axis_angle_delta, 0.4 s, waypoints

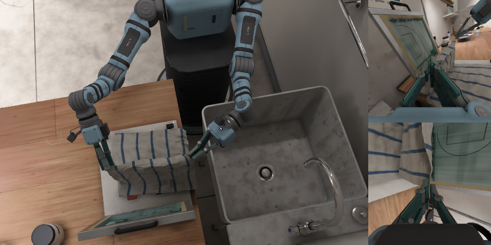R 616 -432 213, 80 13 -59, 59 0 81, 1. L 636 -135 209, 50 -86 -9, -85 -47 -26, 1. Camera 909 -213 1276, -35 5 -94, 18 98 -1

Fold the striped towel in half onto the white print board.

right position: -6.1 0.5 -3.2; rotation: 0.20 0.93 0.31 4.8; gripper: 0.0
left position: -5.5 0.5 -3.1; rotation: 0.48 -0.52 -0.70 25.0; gripper: 0.0
